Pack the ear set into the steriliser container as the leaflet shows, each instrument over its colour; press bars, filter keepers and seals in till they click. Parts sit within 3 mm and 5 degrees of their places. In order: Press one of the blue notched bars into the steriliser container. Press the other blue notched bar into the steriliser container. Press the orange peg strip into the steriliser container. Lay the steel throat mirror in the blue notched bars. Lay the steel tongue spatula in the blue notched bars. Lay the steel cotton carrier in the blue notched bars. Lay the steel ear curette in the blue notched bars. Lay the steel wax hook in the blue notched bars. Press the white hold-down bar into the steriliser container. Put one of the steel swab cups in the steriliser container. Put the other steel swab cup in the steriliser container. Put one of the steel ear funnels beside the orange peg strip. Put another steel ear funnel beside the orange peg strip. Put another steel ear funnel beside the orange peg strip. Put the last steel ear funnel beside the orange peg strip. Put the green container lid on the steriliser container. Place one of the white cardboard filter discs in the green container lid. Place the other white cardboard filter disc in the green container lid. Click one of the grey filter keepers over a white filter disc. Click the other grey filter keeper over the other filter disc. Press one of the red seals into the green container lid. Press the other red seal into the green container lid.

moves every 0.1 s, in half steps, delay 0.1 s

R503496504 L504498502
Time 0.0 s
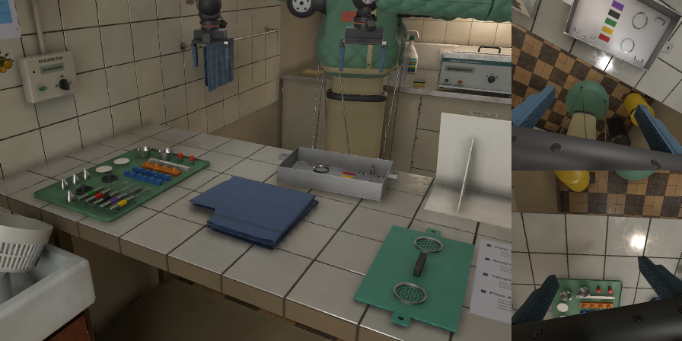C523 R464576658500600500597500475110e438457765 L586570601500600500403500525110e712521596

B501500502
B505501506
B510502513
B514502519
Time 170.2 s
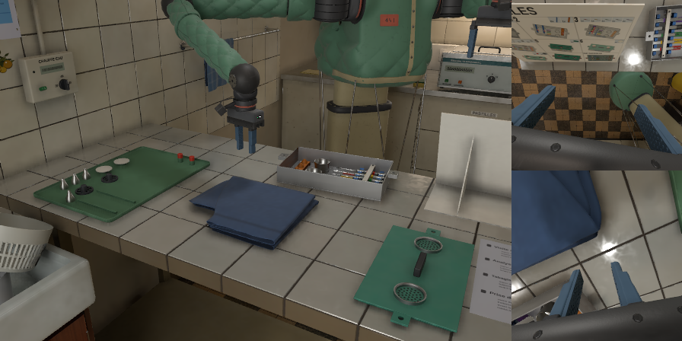C523 R493623567501600500427501569040e436522672 L661552548500600500426500567110e776514600

R370496508499522502500e500500536
R368498507499522502500e500498527
R369500505500522500500e501500516
R368500507502522501500e499502506
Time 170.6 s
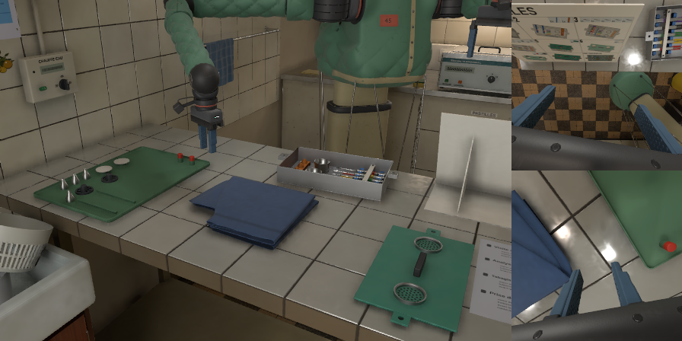C523 R464623568500600500440501580040e435521684 L661552548500600500426500567110e775514599

R370502508501522503500e500502500
R368504507499522502500e499502493
R368504507499522502500e498504486
R373504507499522502500e497504476
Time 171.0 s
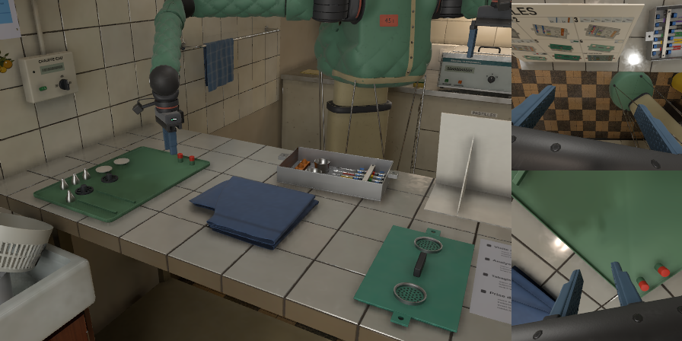C523 R435624569501600500454500589040e436521688 L661552548500600500426500567110e776514600

R370506508499522502500e499504466
R371508506499522502500e499508459
R371508506499522502500e500510448
R374508505499522502500e501510440
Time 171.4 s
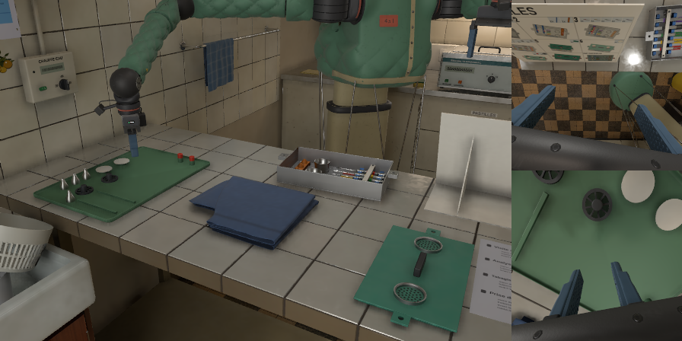C523 R406627570501600500470500595040e435522685 L661552548500600500426500567110e776514600

R377508507501522503500e501512433
R388508504501518503500
R410514505499516502500
R436522503499512502500
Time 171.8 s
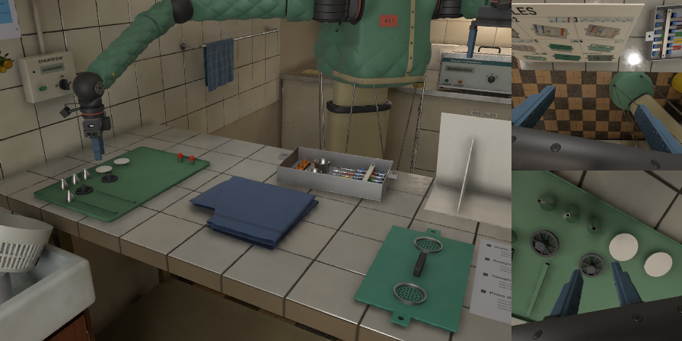C523 R379630571501600500485500599040e435524674 L661552548500600500426500567110e776515600

R461528502
R486522502499502502500
R498512504
R503502504
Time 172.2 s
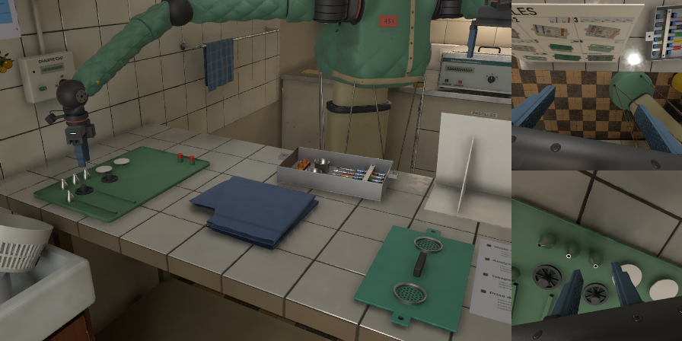C523 R369635571501600500491500600040e436525666 L661552548500600500426500567110e776514600

hold
hold
hold
hold
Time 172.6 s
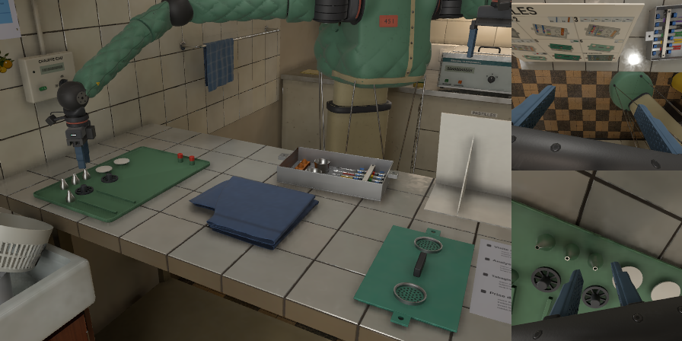C523 R369636571500600500491500600040e436525665 L661552548500600500426500567110e776514600

R504496502
R505496503
hold
hold
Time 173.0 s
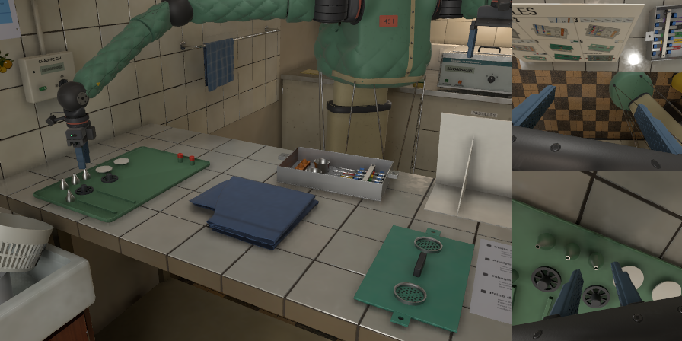C523 R369636571500600500491500600040e436525665 L661552548500600500426500567110e776514600

hold
R502504501500500500491
R503512499
R503520499
R501522503
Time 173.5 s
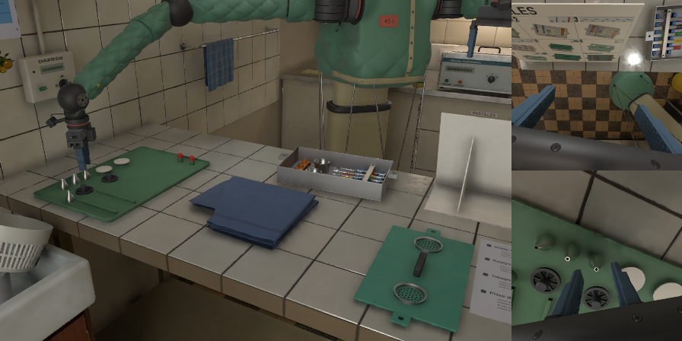C523 R369638571500600500491500600031e436525664 L661552548500600500426500567110e776514600

R503522504
R503524504
R503518504
R503514504
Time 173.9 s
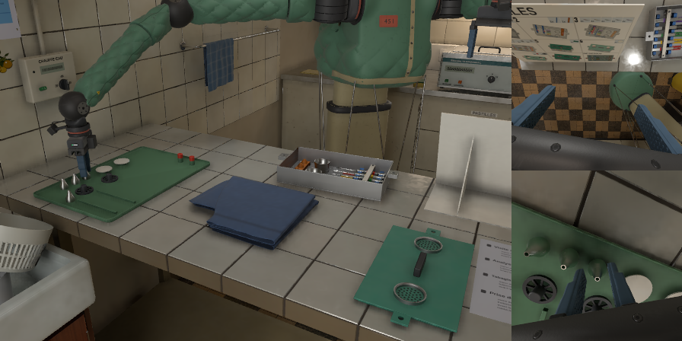C523 R369644571500600500491500600031e437526659 L661552548500600500426500567110e776514600

hold
R505498503
hold
hold
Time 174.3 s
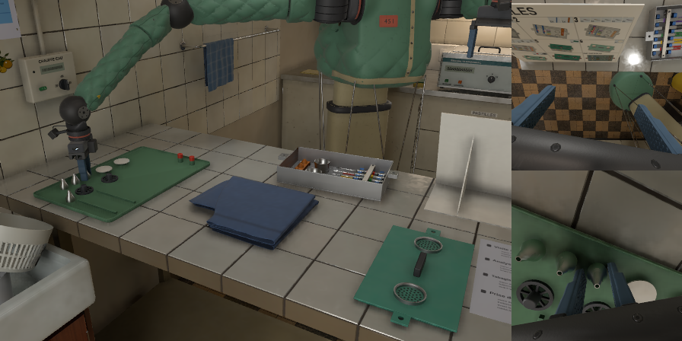C523 R369647571500600500491500600031e437526658 L661552548500600500426500567110e776514600

R503494504500500500469
hold
hold
hold
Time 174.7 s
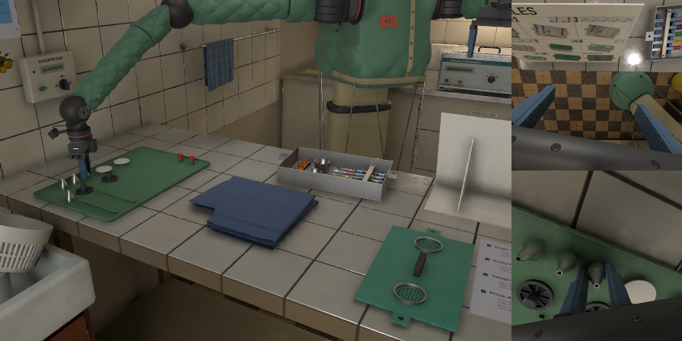C523 R369647571500600500491500600025e437526658 L661552548500600500426500567110e776514600

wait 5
R504494505
hold
hold
hold
R503484504
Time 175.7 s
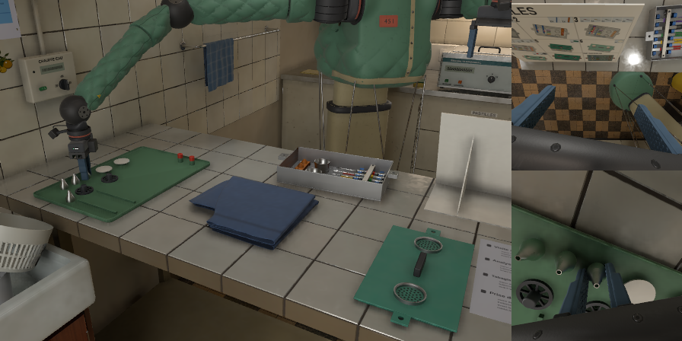C523 R369647571500600500491500600025e437526658 L661552548500600500426500567110e776514600

R503470504
R504448505
R509430505
R521420506500496500500
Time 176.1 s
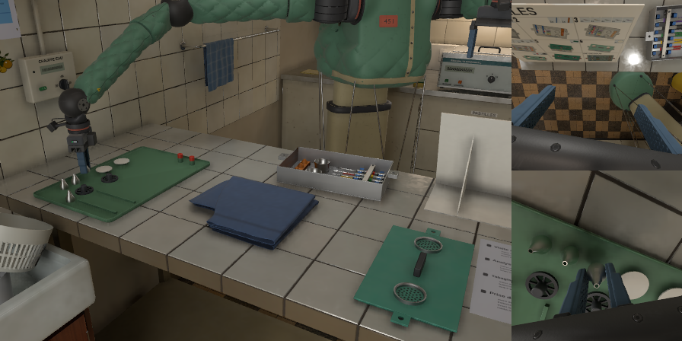C523 R369639571500600500491500600025e437525662 L661552548500600500426500567110e776514600

R540422509500494500500e498494544
R570436513500488500500e497496555
R597456516501484498500e498494553
R619476518501480498500e500492549
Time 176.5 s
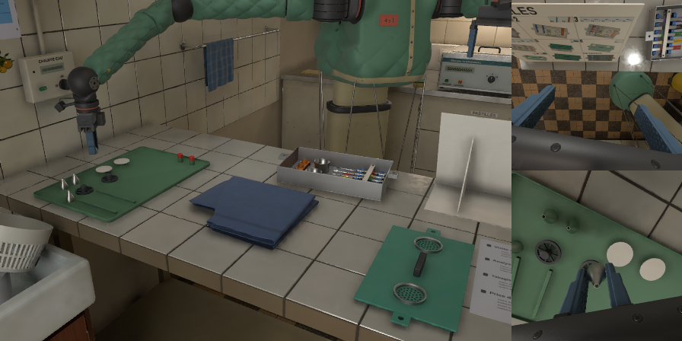C523 R380625573499600500484500599025e435523677 L661552548500600500426500567110e776514600

R628492518501478498500e501494543
R631498520501478498500e503494533
R633500521501478498500e502494526
R631500520499478497500e502492521
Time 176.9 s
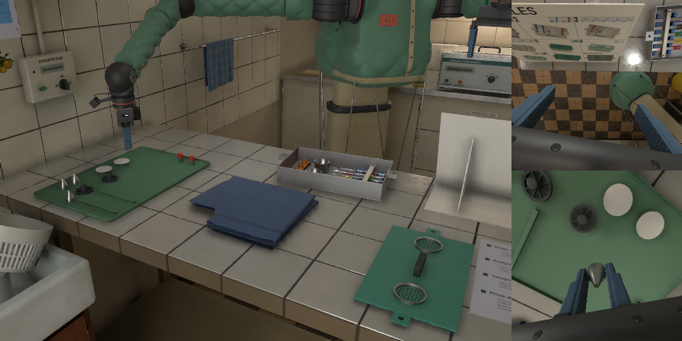C523 R407623576499600500469500595025e436521691 L661552548500600500426500567110e776514600

R633500521499478497500e502492514
R636498520501478498500e501494507
R630498522501478498500e500496500
R631502520501478498500e499498493
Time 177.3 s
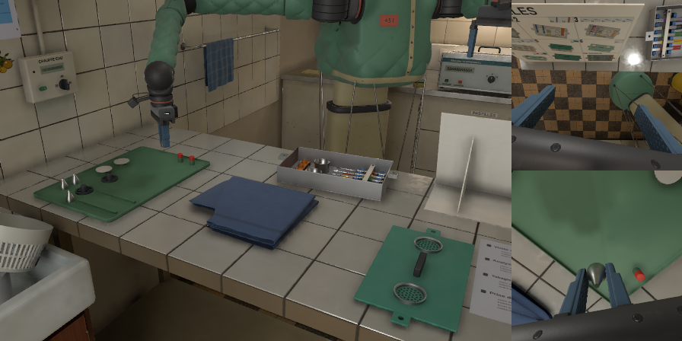C523 R435623580499600500454500589025e437518698 L661552548500600500426500567110e776514600

R634502519501478498500e497496483
R632504518501476498500e497502476
R631502520499478497500e497500471
R630506522501478498500e496506460
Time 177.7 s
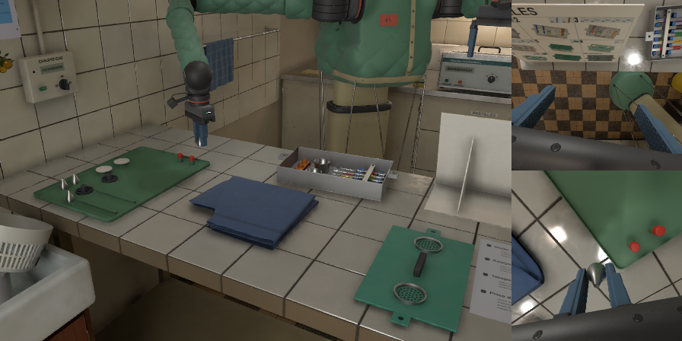C523 R463624584499600500439500579025e437517698 L661552548500600500426500567110e775514599

R630506522500478500500e494504454
R629506521500478500500e494504441
R631508520501478498500e494510432
R631508520501478498500e495512421
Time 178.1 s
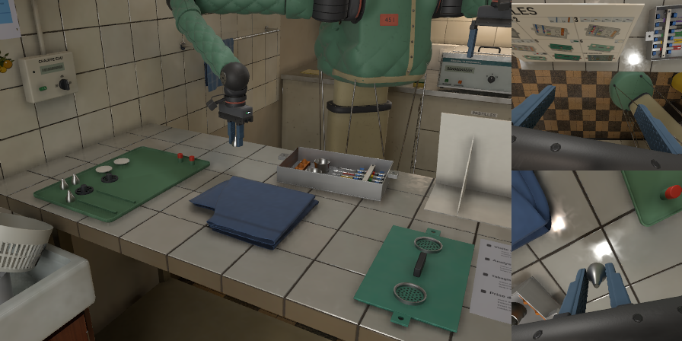C523 R491626588499600500427500568025e436518691 L661552548500600500426500567110e775514599

R630510519500478500500e496514411
R628508518500478500500e498518398
R625512519501478498500
R616510519501480498500
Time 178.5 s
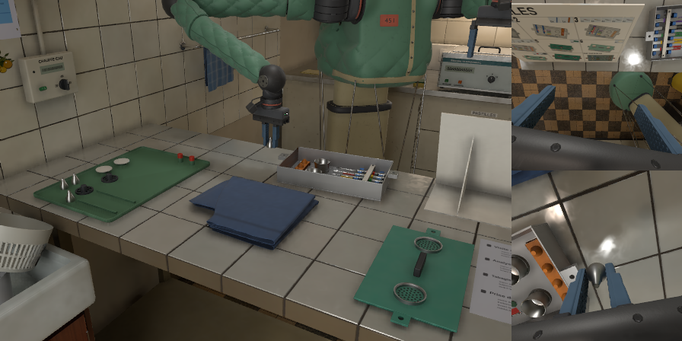C523 R519629592499600500417499555025e435521674 L661552548500600500426500567110e775514599

R604510517498482499500
R588508516498486499500
R568504512500490500500
R545502509500492500500
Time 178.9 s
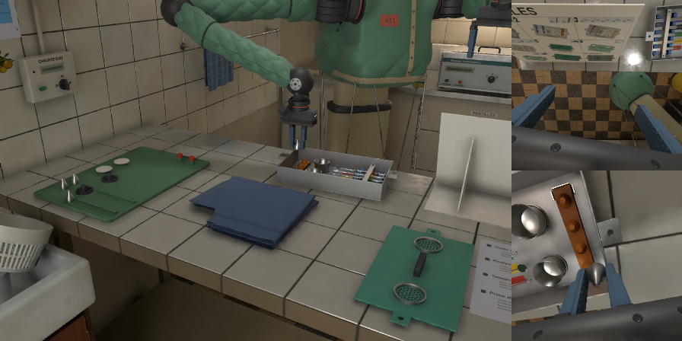C523 R540631595500600500411500545025e438525653 L661552548500600500426500567110e775514599

R526500506
R512498506501498498500
hold
hold
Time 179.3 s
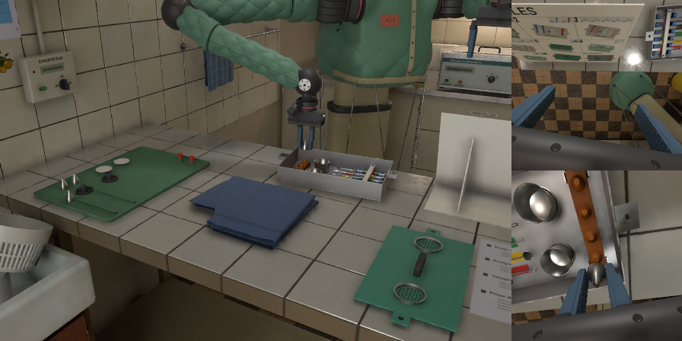C523 R544632596500600500409500542025e440527646 L661552548500600500426500567110e775514599

hold
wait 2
R502498501
R500498500
hold
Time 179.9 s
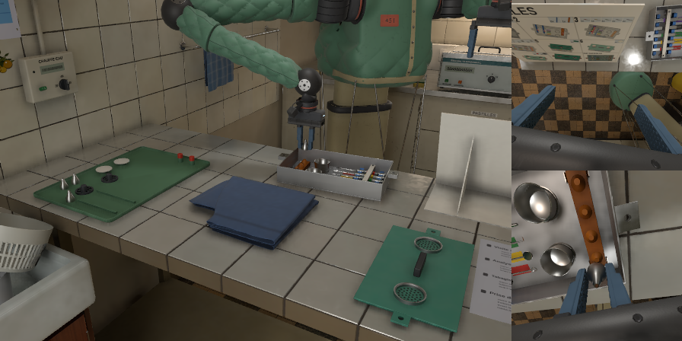C523 R544632595500600500409500542025e440527645 L661552548500600500426500567110e775514599

R501498503
hold
hold
R503506504
R503518504
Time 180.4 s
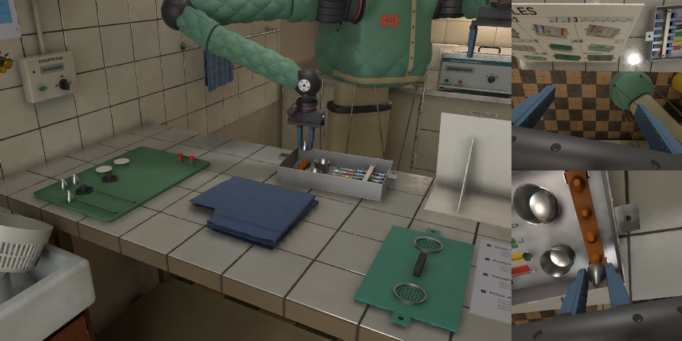C523 R544632595500600500409500542025e440527646 L661552548500600500426500567110e775514599

R501532503
R501540503
R501536503
R501524503
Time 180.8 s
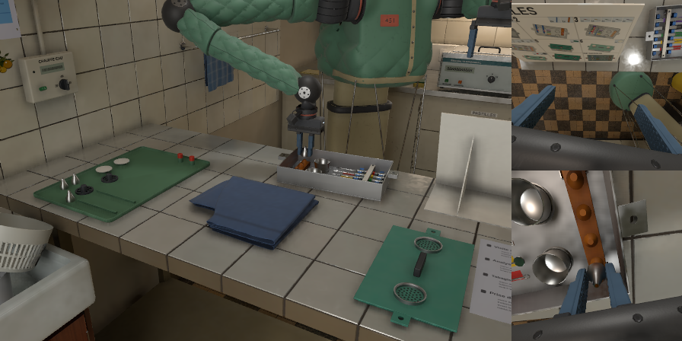C523 R544639595500600500409500542025e441529642 L661552548500600500426500567110e775514599

R501518503
R503512504
R503504504
hold
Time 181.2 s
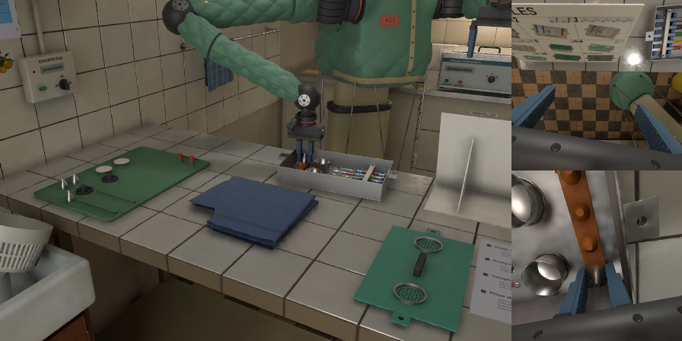C523 R544644595500600500409500542025e442530639 L661552548500600500426500567110e775514599

R501498503
hold
R501498503499500502510
R501498503499500502506
R501498503500500500500
hold
